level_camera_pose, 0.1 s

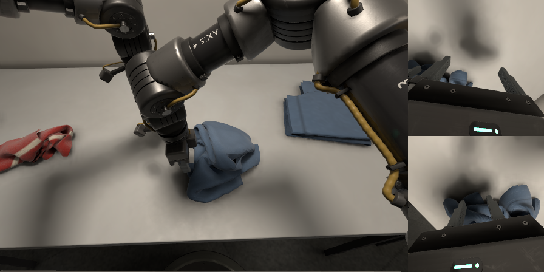R -52 478 288, 13 99 1, -9 0 100, 47. L -155 410 428, 0 100 0, -9 0 100, 110. Base. Head 0 52. Camera 532, 0 79 62, 100 0 0
R487620322513599501491500600047 L461602357500600500491500600110 B500500500 E500500

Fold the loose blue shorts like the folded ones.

R488624322514599501491500600047
